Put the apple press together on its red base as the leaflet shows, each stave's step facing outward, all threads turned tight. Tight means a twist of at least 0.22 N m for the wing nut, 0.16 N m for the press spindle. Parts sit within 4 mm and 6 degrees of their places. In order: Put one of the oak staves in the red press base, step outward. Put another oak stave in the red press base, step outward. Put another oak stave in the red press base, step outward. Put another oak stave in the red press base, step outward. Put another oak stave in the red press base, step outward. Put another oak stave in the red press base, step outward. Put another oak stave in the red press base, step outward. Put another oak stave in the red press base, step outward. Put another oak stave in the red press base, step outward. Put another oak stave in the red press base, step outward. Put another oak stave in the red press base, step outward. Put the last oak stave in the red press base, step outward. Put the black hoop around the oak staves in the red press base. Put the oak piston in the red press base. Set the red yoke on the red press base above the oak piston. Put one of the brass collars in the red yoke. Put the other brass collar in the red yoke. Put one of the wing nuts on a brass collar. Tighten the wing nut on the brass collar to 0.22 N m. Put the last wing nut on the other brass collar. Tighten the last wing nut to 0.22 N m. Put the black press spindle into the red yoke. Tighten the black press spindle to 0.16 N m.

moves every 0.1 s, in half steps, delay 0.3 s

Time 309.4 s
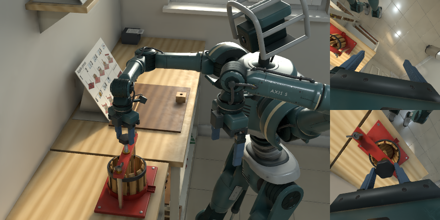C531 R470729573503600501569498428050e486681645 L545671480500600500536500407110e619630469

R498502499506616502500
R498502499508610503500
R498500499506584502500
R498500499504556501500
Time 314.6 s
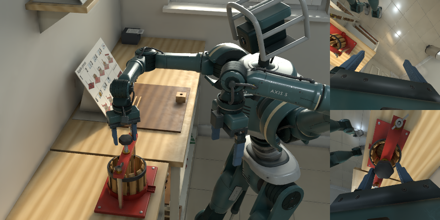C531 R469730574503600500418502442059e486682646 L545671480500600500536500407110e619631470

R501500498496380499500
R500500500496378499500
R500500500497378500500
R501500498498380499500
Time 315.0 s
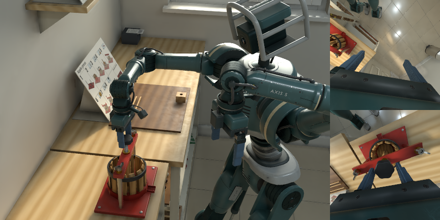C531 R469730573503600500493500400059e486682645 L545671480500600500536500407110e619631470

R503500500497380498500
R502500501496388499500e500494503
R500500500497428500500
R500500500500472500500
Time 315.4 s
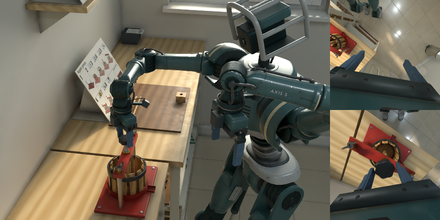C531 R470730573503600501573498432059e486683645 L545671480500600500536500407110e619631470

hold
R500500500
hold
hold
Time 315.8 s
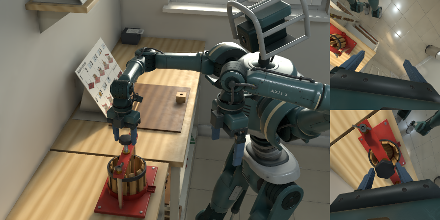C531 R470730573503600501591497459059e486682645 L545671480500600500536500407110e619630469

R500500500500500500460
R500500500500500500460
R500500500500500500460
R500500500500500500490
R498500499502526501490
R498500499502574501490
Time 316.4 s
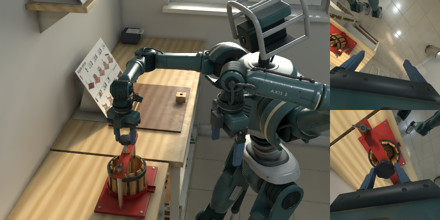C531 R470730573503600501591497459051e486682645 L545671480500600500536500407110e619630469

R497500500503608502500
R497500500505620504500
R497500500508622503500
R497500500508622503500
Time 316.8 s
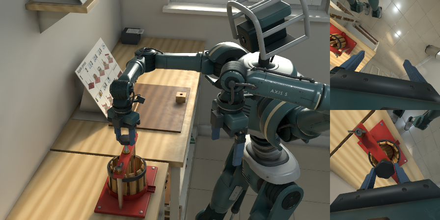C531 R470730573504600500572497430051e486682645 L545671480500600500536500407110e619630469

R497500500509622504500
R497500500509622502500
R497500500509620502500
R497500500507620500500e500492497
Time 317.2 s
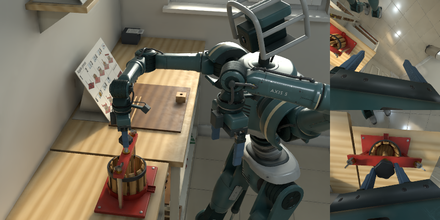C531 R470730574504600499491499400051e486683646 L545671481500600500536500407110e619630469

R497500500507622500500
R497500500507622498500
R497500500507622498500
R498500499506622499500
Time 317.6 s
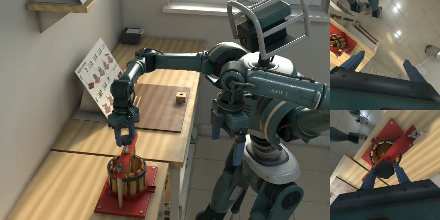C531 R470731574502600500417502444051e486682646 L545671481500600500536500407110e619630469

R498500499506622499500
R497500500504622501500
R497500500504622501500
R497500500505622504500e500496503
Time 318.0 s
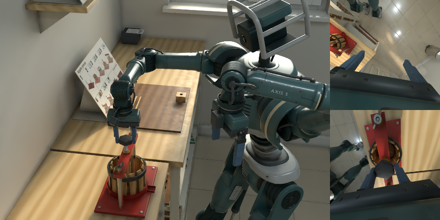C531 R470731574503600501404503529051e486682645 L545671480500600500536500407110e619630469

R497500500505622504500
R497500500508622503500
R497500500510620503500
R497500500512620501500
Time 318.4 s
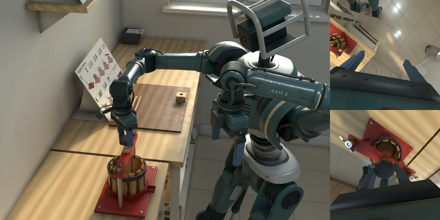C531 R470731574505600499462503592051e486683646 L545671480500600500536500407110e619630469

R497500500509604502500
R497500500507574500500e497490490
R499500502506550499500
R499500502506542499500
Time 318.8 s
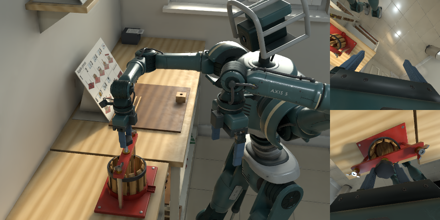C531 R470731573504600498546500589051e486683647 L545671480500600500536500407110e619630469

R499500502507540498500
R499500502507540498500
R499500502505558496500
R497500500504588498500
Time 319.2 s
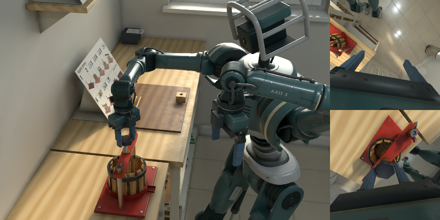C531 R470731573502600499576499565051e486682646 L545671480500600500536500407110e619631470

R497500500504584498500
R499500502504546498500
R499500502502514497510
R499500502502502497508
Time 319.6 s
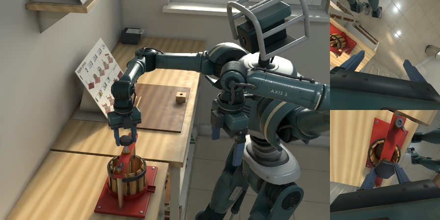C531 R470731573502600499598498520051e486682646 L545671480500600500536500407110e619630470

R500500500
hold
R502500501498474499500
R502500501498426499500
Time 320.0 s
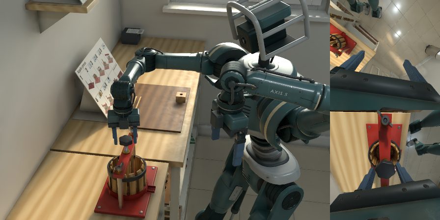C531 R470731573503600500600497508059e486682645 L545671480500600500536500407110e619630470

R502500501496392499500
R500500500496380499500
R499500502496378499500
R500500500496380499500
